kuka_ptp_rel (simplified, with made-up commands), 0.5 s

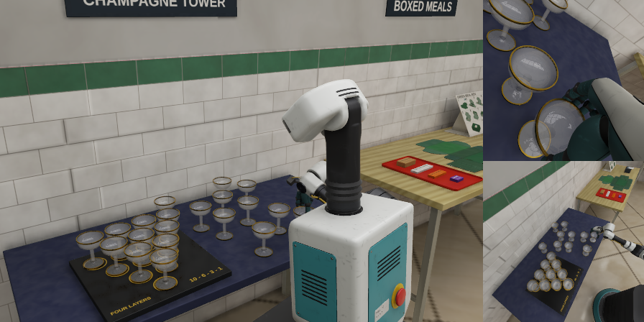R joints 26 48 90 28 -78 31, 525 -555 116, 0 0 -100, 84 -54 0, 79, tips 16 2 125, 21 96 125, 4 96 125, -13 91 122, -27 91 108. Torso joints 261. Base. Camera -338 614 825, 68 -66 -33, -70 -72 0

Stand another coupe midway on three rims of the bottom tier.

PTP_REL {A1 9.59, A2 6.36, A3 3.22, A4 10.21, A5 -10.04, A6 -6.51}
GRIP(64.5)
SET_thumb({thumb_x -1.0, thumb_y -9.1, thumb_z 1.7})
SET_index({index_x 0.6, index_y 5.4, index_z 0.7})
SET_middle({middle_x -0.3, middle_y 2.2, middle_z 0.6})
